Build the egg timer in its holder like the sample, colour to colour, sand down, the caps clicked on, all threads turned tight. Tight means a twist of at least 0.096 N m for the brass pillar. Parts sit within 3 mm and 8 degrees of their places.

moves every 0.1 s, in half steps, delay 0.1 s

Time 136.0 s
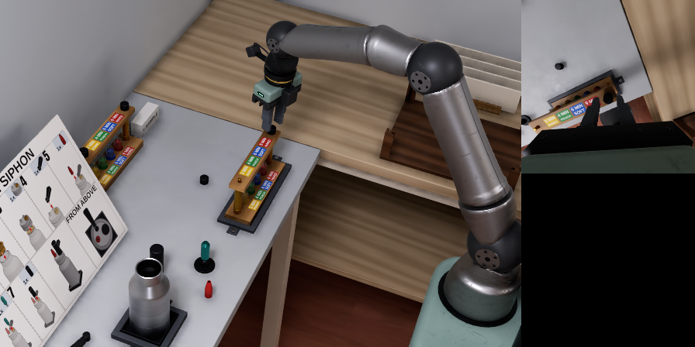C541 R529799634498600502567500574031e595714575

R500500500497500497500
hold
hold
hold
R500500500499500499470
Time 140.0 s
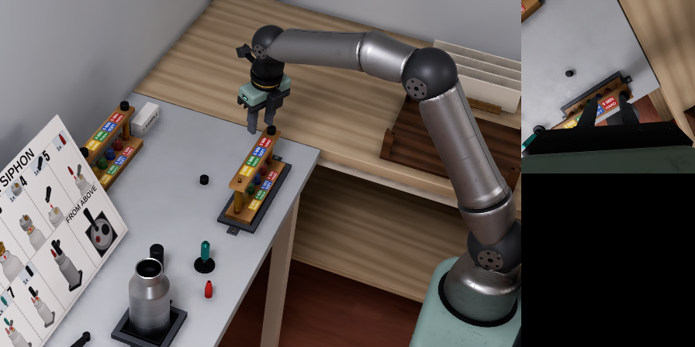C541 R520797628498599510578495563038e591714570

R428524446519528510500
R428530449518528511500
R430542460516528512500
R439556474516528512500
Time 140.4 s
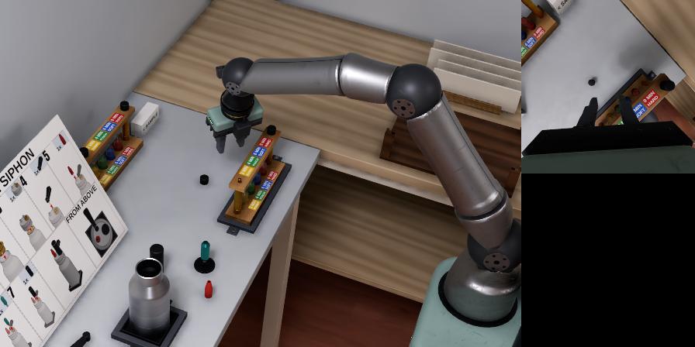C541 R504803616494597525590494544038e583718560

R456572499513524512500
R475578520512518511500
R489562523508510506500
R495538515504504504500
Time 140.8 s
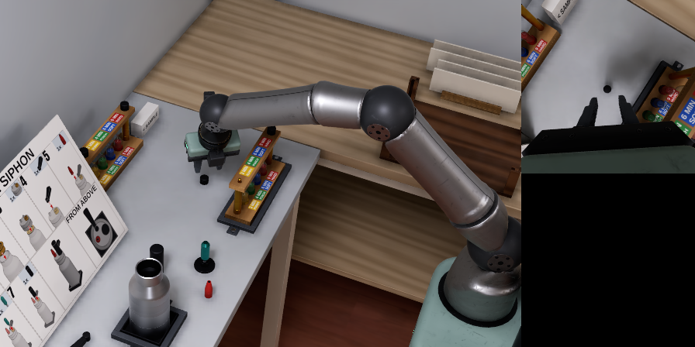C541 R494817615492593536596498526038e572726555

R499520511503504503500
R499514508501502501500
hold
hold
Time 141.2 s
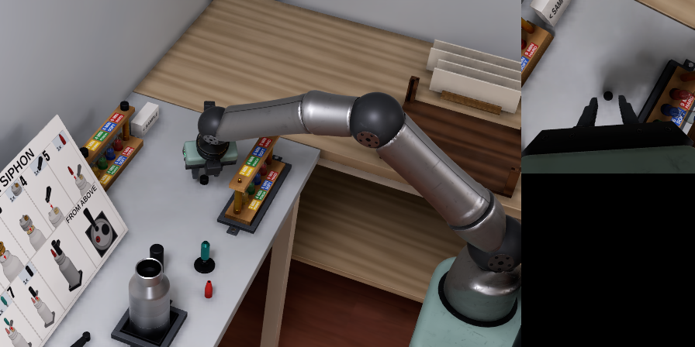C541 R493823617491592539597500524038e569729555

hold
R500502500
hold
hold
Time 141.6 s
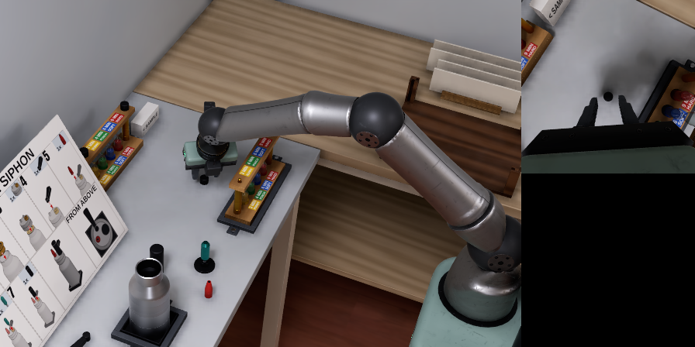C541 R493824618491592539597500524038e569729555

R500512506
R499522511
R496524511
R497518508
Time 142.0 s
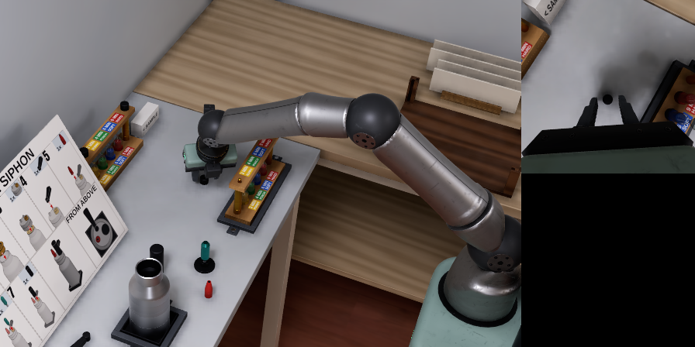C541 R493827619491592539597500524038e568731556

R498514504
R500508503
hold
hold
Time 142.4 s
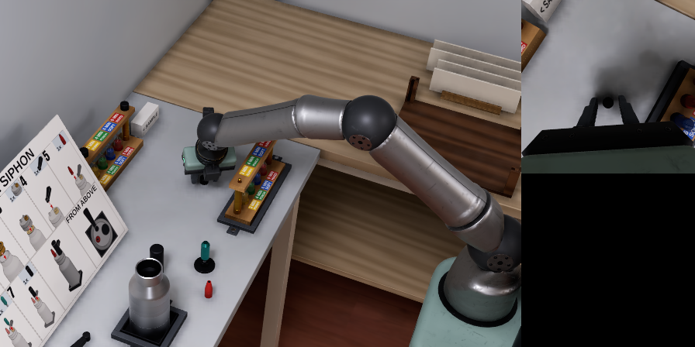C541 R492830620491592539597500524038e566733557

R500500500
hold
R500498500
R502488496
R502476490
R504476489
R502482490
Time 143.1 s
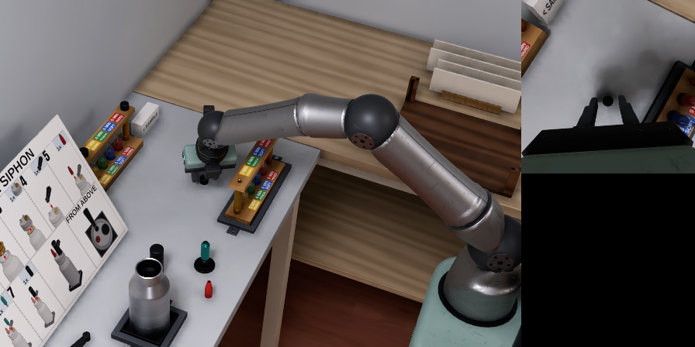C541 R492827619491592539597500524038e567731556

R500486494
R500490497
hold
hold
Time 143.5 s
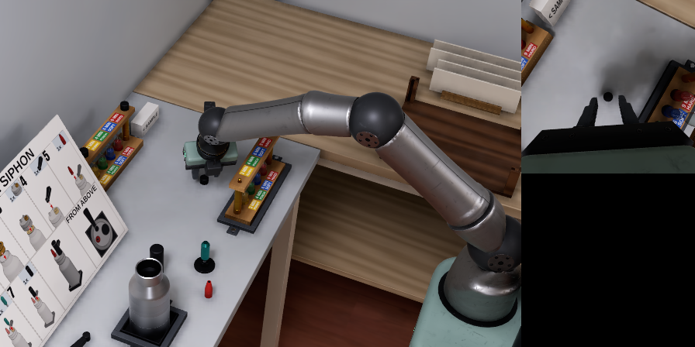C541 R493824618491592539597500524038e569729555

R500500500
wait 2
R502480493
R504466489
R503486495
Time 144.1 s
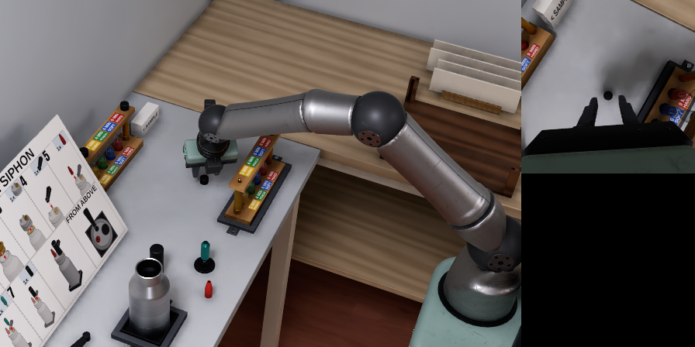C541 R493821617491592539597500524038e569728555

R498518504
R497524508
R497514505
R500508503
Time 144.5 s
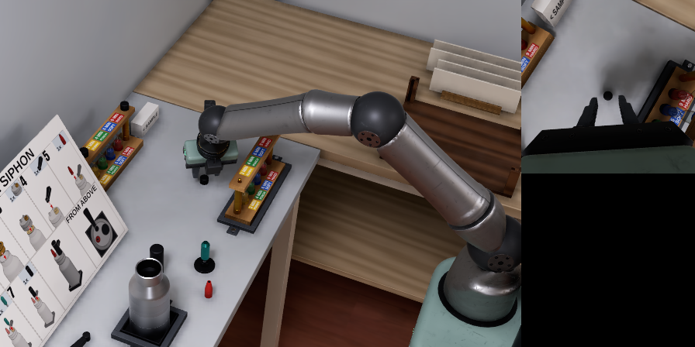C541 R493823617491592539597500524038e569729555

hold
hold
hold
R498514507
R496524511
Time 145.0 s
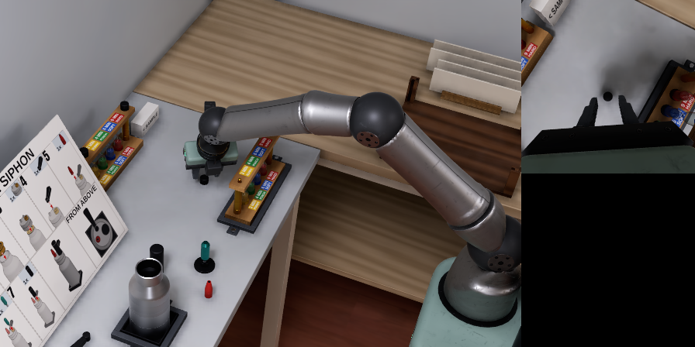C541 R493824617491592539597500524038e569729555

R496526511
R498518507
R500514506
R500508503
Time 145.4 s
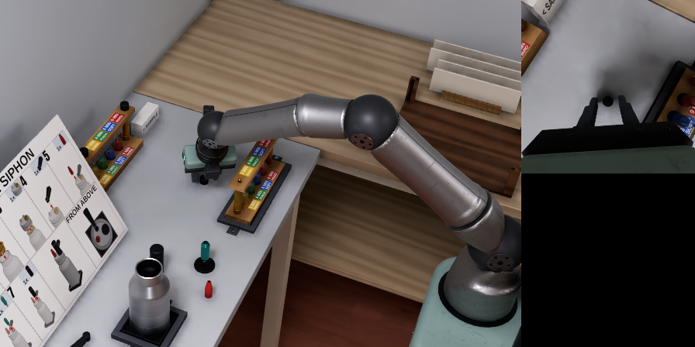C541 R492828620491592539597500524038e567732557

hold
R500500500
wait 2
R500488494
R502476490
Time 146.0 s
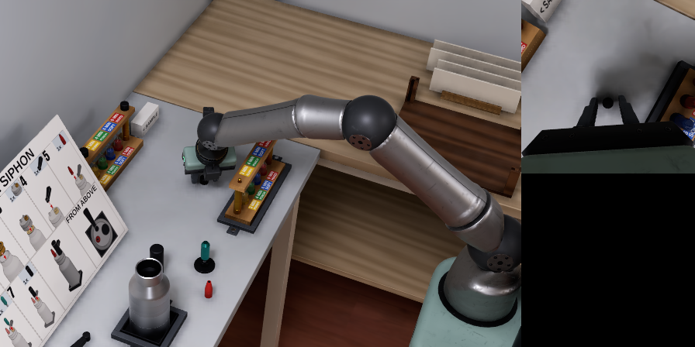C541 R492830620491592539597500524038e566732557

R504474489
R503482492
R500488494
R500492497
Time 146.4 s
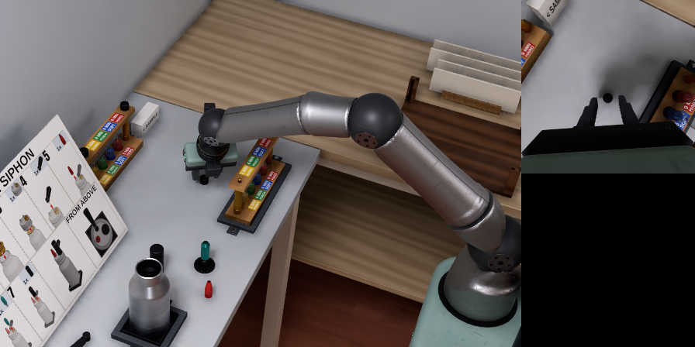C541 R493825618491592539597500524038e568730555

R500496500
R500498500
hold
hold
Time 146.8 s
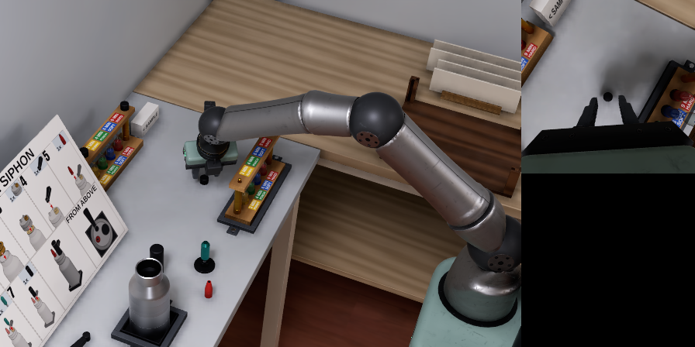C541 R493824618491592539597500524038e569729555

R502480493
R504466489
R502484496
R498516504
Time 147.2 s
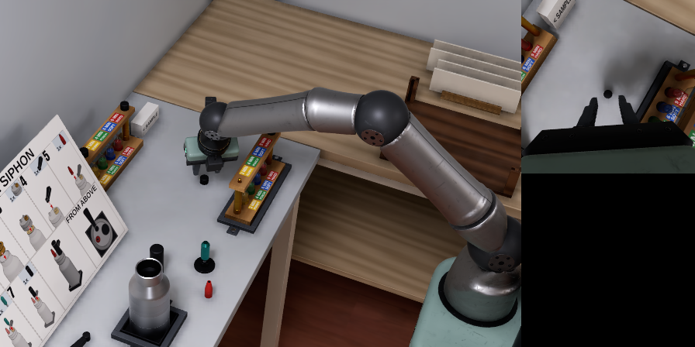C541 R493819616491592539597500524038e570727554

R498526507
R500516506
R498508504
hold
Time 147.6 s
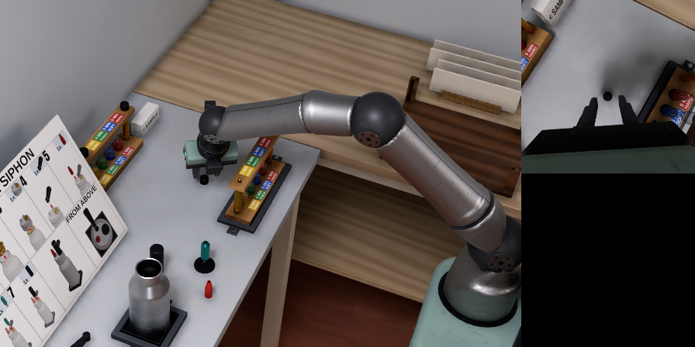C541 R493823618491592539597500524038e569729555

hold
hold
R500514506
R498526510
R496526511
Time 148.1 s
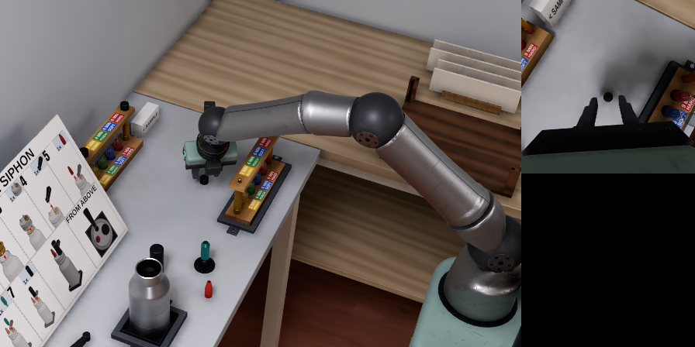C541 R493825618491592539597500524038e568730555

R497518508
R500512506
R500508503
hold
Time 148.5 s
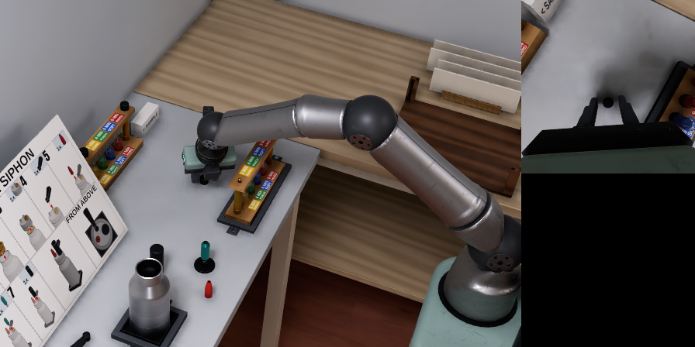C541 R492829620491592539597500524038e566732557

hold
R500500500
hold
R500498500
R500486494
R502476490
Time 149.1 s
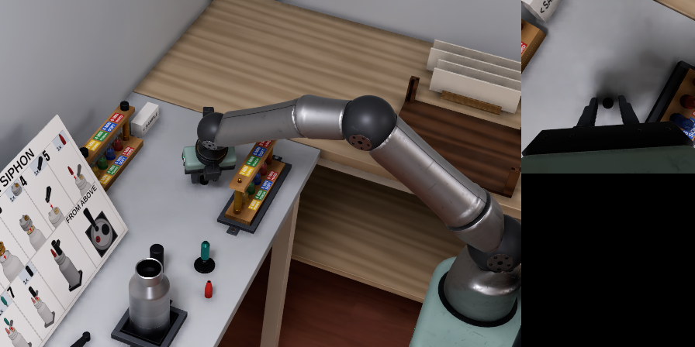C541 R492829620491592539597500524038e566733557

R504476489
R503482492
R500486494
R500492497
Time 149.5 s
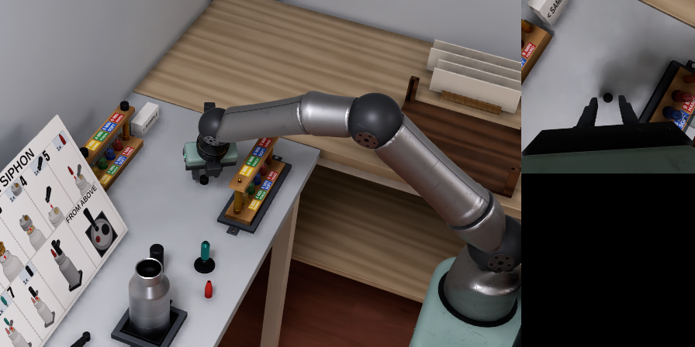C541 R493824618491592539597500524038e568730555

R501496499
hold
R500500500
hold
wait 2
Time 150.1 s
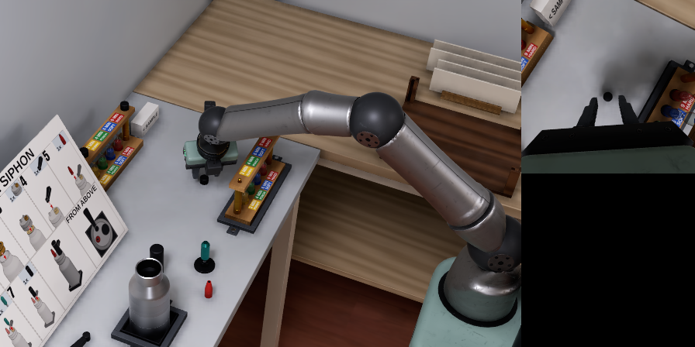C541 R493823618491592539597500524038e569729555

R502480493
R502466487
R500484494
R498516507
